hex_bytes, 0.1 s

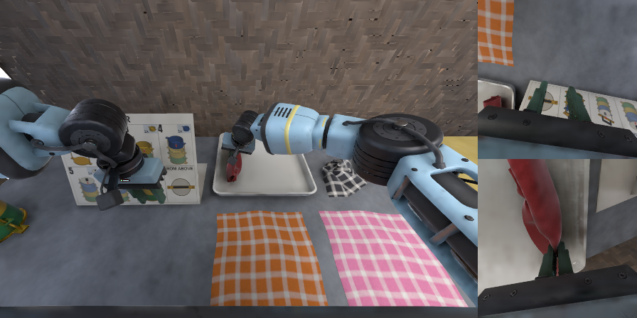R -25 451 467, -24 90 38, -97 -26 0, 6. L -216 352 207, 1 100 0, -100 1 0, 36. Base. Head 0 46. Camera 1306, 0 72 70, 100 0 0

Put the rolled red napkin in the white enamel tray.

81082B8297B47FD81FF12800800800800800800AC4800800800800800
